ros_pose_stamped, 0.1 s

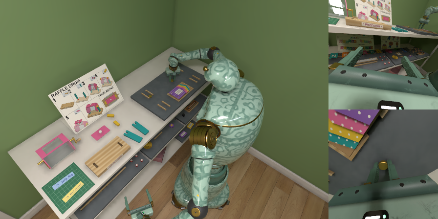R 537 -386 34, 0 0 -100, 70 72 0, 24. L 282 506 -25, 77 -64 -7, -64 -77 -4, 110. Base. Camera 10 786 1132, 29 -59 -75, -87 -49 4
right_pose: {position: {x: 0.5370, y: -0.3857, z: 0.0340}, orientation: {x: 0.376, y: 0.927, z: -0.001, w: 0.001}}
right_gripper: {position: 0.0239}
left_pose: {position: {x: 0.2821, y: 0.5056, z: -0.0251}, orientation: {x: 0.683, y: -0.261, z: 0.646, w: 0.219}}
left_gripper: {position: 0.1100}
base: {forward: 0.0000, left: 0.0000, turn_left: 0.000}

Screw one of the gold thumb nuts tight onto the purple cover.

right_pose: {position: {x: 0.5365, y: -0.3845, z: 0.0436}, orientation: {x: 0.376, y: 0.927, z: -0.001, w: 0.001}}
right_gripper: {position: 0.0179}
left_pose: {position: {x: 0.2824, y: 0.5055, z: -0.0251}, orientation: {x: 0.683, y: -0.261, z: 0.646, w: 0.219}}
